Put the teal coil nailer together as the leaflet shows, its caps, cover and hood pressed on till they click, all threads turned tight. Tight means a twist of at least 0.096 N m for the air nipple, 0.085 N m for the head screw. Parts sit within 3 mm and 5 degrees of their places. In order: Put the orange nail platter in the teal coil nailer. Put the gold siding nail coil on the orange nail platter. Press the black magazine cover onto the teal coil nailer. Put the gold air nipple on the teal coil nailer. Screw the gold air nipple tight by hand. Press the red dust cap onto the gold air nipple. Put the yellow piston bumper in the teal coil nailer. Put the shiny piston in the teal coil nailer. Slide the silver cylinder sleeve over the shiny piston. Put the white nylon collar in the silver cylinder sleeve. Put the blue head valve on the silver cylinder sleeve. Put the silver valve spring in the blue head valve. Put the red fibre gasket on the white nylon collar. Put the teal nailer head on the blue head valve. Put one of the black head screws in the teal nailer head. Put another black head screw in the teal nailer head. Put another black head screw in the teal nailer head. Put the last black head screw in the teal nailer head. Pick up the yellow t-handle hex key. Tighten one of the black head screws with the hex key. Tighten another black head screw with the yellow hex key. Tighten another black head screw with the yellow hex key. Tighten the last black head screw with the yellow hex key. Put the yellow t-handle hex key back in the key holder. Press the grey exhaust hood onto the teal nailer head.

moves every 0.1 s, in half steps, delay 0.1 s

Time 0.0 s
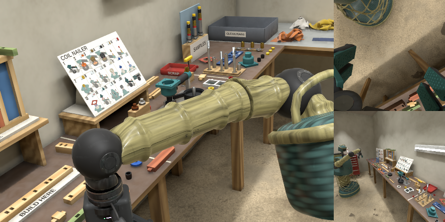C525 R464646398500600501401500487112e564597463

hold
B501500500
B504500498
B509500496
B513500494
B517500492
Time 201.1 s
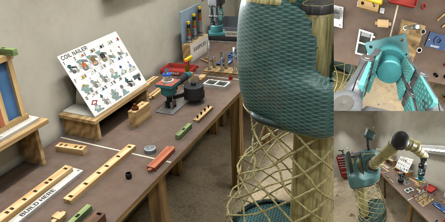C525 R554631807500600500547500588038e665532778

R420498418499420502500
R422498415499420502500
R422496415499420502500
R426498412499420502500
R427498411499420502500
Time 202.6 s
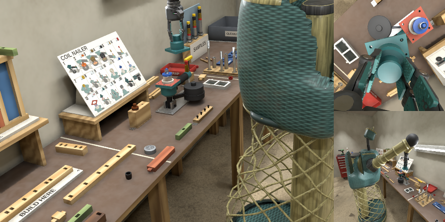C525 R498629736500600501402500482038e604531781

R438506406497452501500
R442522414499464502500
R455538434499478502500e422510472
R475548462500490500500
R490540486
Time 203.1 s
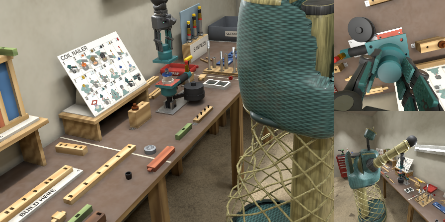C525 R484635715500600500414500449038e580533774

R498520499499500502500
hold
R501498498
hold
R502504497
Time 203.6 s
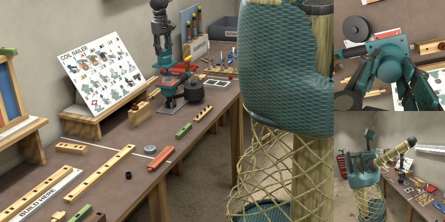C525 R483639714499600500414500448038e577535774

R510512492
R511522491502502501500
R506530494
R501540498
R500544500
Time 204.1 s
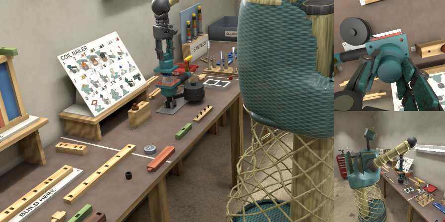C525 R485645713499600501414500449038e575536774

R500542500
R501534498
R501520498
R500506500
hold
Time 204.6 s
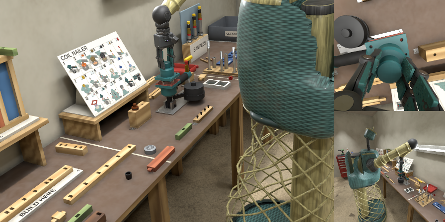C525 R485654713499600501414500449038e571540774

hold
hold
R501512498
R501524498
R498528499
R498522499
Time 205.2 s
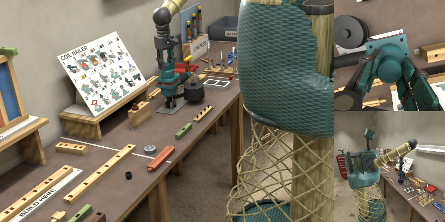C525 R485657713499600501414500449038e570542775

R501512498
hold
hold
R500504500500500500515
hold
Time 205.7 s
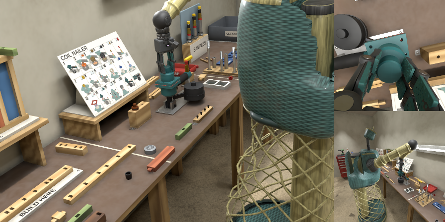C525 R485660713499600501414500449038e569543775

hold
hold
hold
hold
R500484500
R500464500
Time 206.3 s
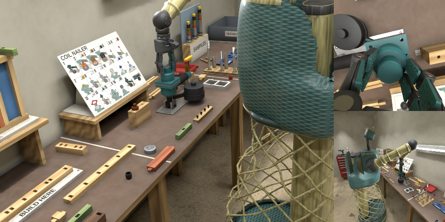C525 R485660713499600501414500449053e569543775

R500446500
R501440498
R500450500
R500464500e512480493
R498482499
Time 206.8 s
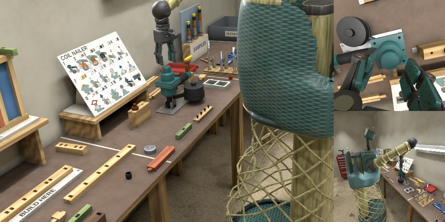C525 R485648713499600501414500449053e574538774

hold
R500500500
hold
hold
hold
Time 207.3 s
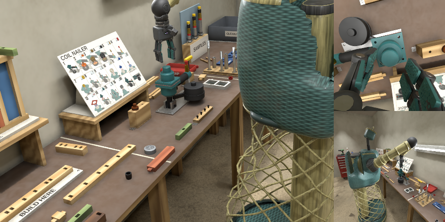C525 R485646713499600501414500449053e575536774

B497500504
B488500516
B477499532
R499496490 B466499543
B457499550
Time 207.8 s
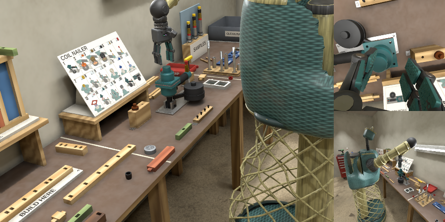C525 R483646702499600500418500443053e569536768

B453498558
B453498561
R498502499 B457499555
B465499545
B475500532
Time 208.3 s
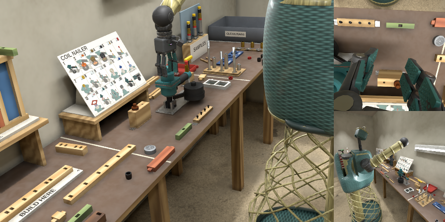C525 R488645659499600501432500427053e557536743

B487501514
R498502506
hold
R499500502
hold
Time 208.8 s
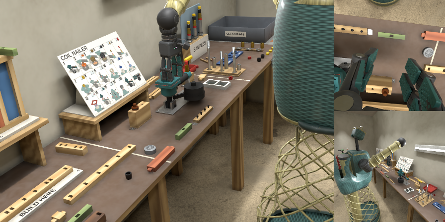C525 R492646649499600501436500423053e556536736

hold
hold
hold
hold
hold
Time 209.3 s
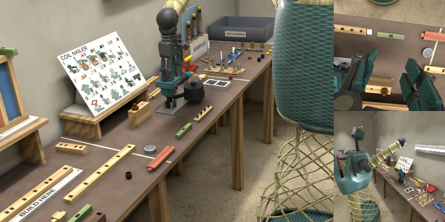C525 R492645649499600501437500423053e556536736

R513514516 B500500500
R527532532500498500500
R535556545500494500500
R541576551500492500500
R542588552498490499500
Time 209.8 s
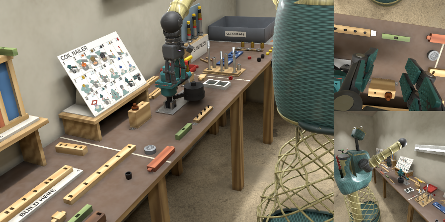C525 R497652654499600501438500421053e558539741

R544588553498488499492
R544588553501488498500
R543588550501490498500
R536590543500490500500
R530592534500490500500
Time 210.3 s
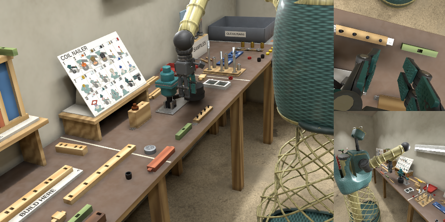C525 R508676669500600500446500416045e561551752

R517580521
R506558509
R502530501
hold
hold
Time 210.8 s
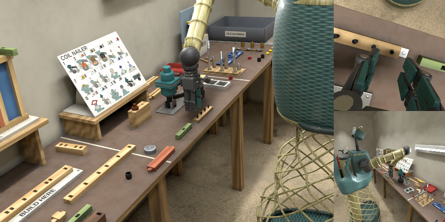C525 R512694674500600500450500413045e558561755

R500498500
R500504500500500500472
R500520500
R499538502500498500500
R499544502
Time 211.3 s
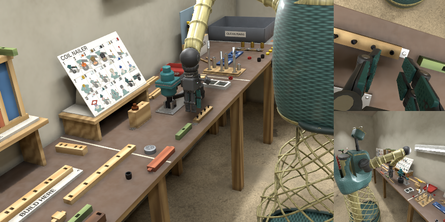C525 R512696674500600500450500413033e557562755

R500538500
R501522498
R501510498
hold
hold
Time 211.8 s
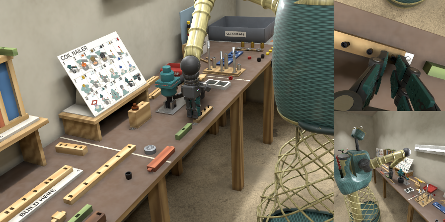C525 R512704674500600500451500413017e554567754

R500498500500500500483
hold
hold
hold
hold
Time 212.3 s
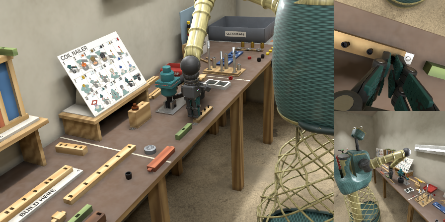C525 R512704674500600500451500413009e554567754

hold
R500472500
R500440500500502500500
R499412502500506500500
R497398505501512498500
R491392513501518498500
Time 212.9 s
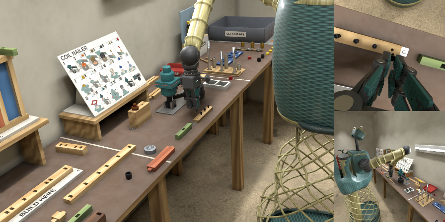C525 R512690674499600500448500415009e559560755

R486392517500522500500
R483394525500524500500
R480398534501526498500
R471406548501528498500
R463416559501530498500
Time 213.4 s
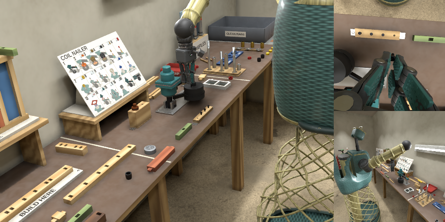C525 R508662681500600500431500428009e575545759

R458430570500530500500
R452444579500530500500
R447462587500528500500
R445476590503526499500
R445484593503524499500
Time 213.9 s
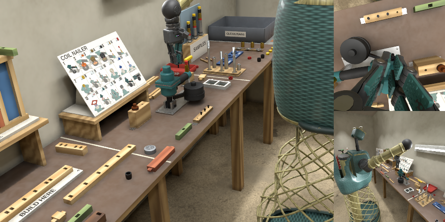C525 R495646702500600499414500449009e587541764

R445488593502522501500
R445504593502518501500
R447524587502512501500
R457556568502506501500
R471578548
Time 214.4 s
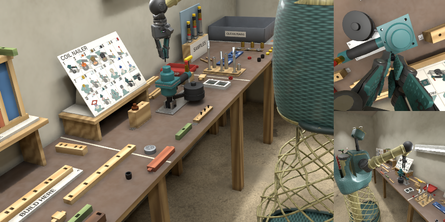C525 R481648727501600500407500464009e586547767

R485578526
R493560510
R498534499
hold
hold
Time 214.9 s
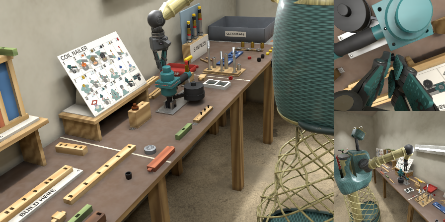C525 R478663732500600500407500464009e581555768

R501498498
R501500498
R504504491502500497500
R507508483503500492500
R506510480504500491500
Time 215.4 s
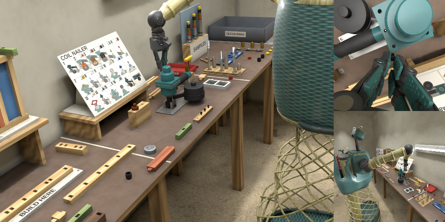C525 R479663731502600501407502464009e580555768

R504510483503500492500
R504514491
R502518497
R501514498
hold
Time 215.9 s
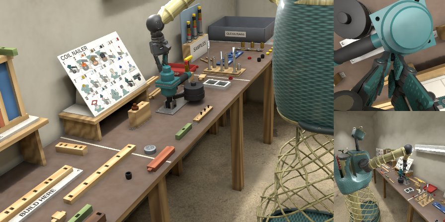C525 R480667728506600502407506464009e576555766

hold
hold
R500510500
R500520500
R500516500
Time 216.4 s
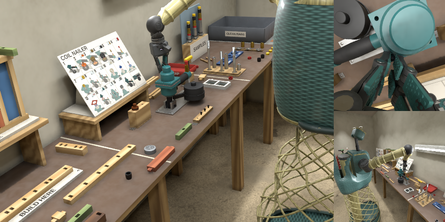C525 R480669728506600502407506464009e576556766

hold
hold
R500504500502500501510
R500504500502500501509
hold
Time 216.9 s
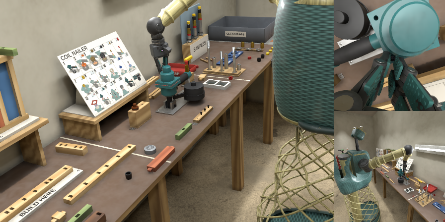C525 R480670728506600503407506464014e575557766

hold
hold
hold
R500476500
R501448498500504500500
R510420492500512500500
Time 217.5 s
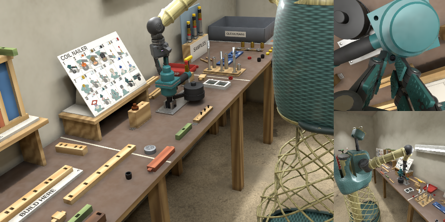C525 R480668728506600503407506464018e576556766

R523414487500522500527
R534426482500530500500
R542448477499532502500
R552468472499534502500e542464502
R562482469500536500500
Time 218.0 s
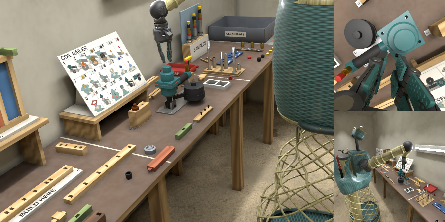C525 R487650725505600501401505484018e586546766

R573496462500536500500
R581510458500534500500
R584520457499534502500
R583524459500534500500
R577528460500534500500
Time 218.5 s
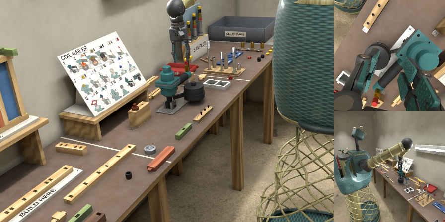C525 R506650715503600500401503517045e598539768

R569536462500536500500
R561544466500536500500
R555552472500534500500
R550560476500534500500
R543566478502534501500
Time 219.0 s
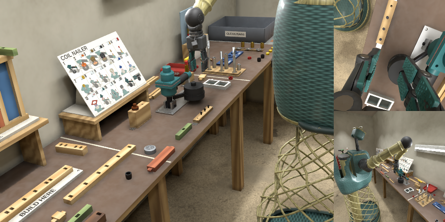C525 R524661705502600499412502548045e601536767

R534574482501536503500
R527582484501534503500
R521590490500530500500
R514592493500522500500
R508578496500514500500
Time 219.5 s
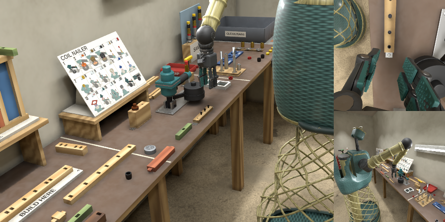C525 R533682701500600500431500572045e590540765

R504554498
R501526498
R501508498
hold
hold
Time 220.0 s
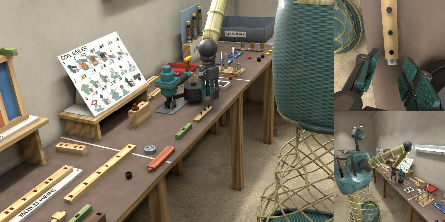C525 R534694700500600500435500576045e581547764

R500520500500500500473
R499540497
R498546499
R498536499
R501520498
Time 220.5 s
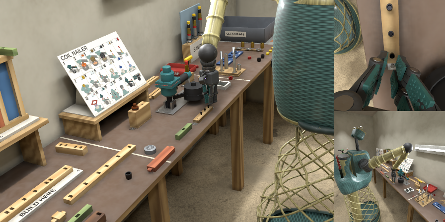C525 R534701700500600500435500576018e577551764

R501508498
R500502500
hold
hold
R500498500502500501482
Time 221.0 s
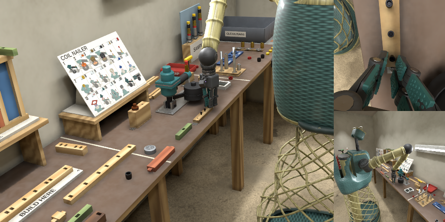C525 R534704700500600500435500576018e575554764

hold
R499500497500500500500
hold
hold
R500500500
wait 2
R500474500
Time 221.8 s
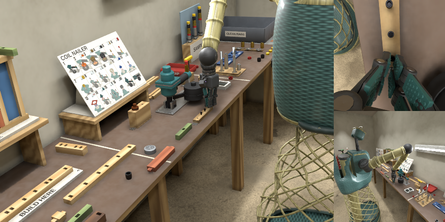C525 R534704700500600500435500576008e575553764

R500446500500504500500
R497422498500520500500
R491408496500538500500
R482404498501556498500
R474404495501568498500
